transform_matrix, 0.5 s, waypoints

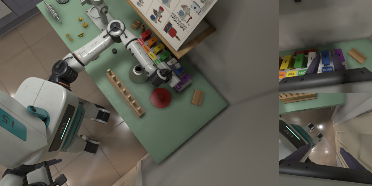R 249 -170 328, 0 0 -100, 64 -77 0, 128. L 571 478 110, 38 57 -72, 83 -56 0, 45. Camera 472 70 1063, -7 22 -97, 95 31 0
right matrix: 0.766 0.643 0.000 0.249 0.643 -0.766 0.002 -0.170 0.001 -0.002 -1.000 0.328; gripper: 0.128
left matrix: 0.403 0.831 0.382 0.571 0.601 -0.556 0.574 0.478 0.690 -0.002 -0.724 0.110; gripper: 0.045

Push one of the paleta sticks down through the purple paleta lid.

right matrix: 0.766 0.643 0.000 0.249 0.643 -0.766 0.002 -0.170 0.002 -0.002 -1.000 0.328
left matrix: 0.410 0.832 0.374 0.568 0.614 -0.555 0.561 0.472 0.675 0.000 -0.738 0.131
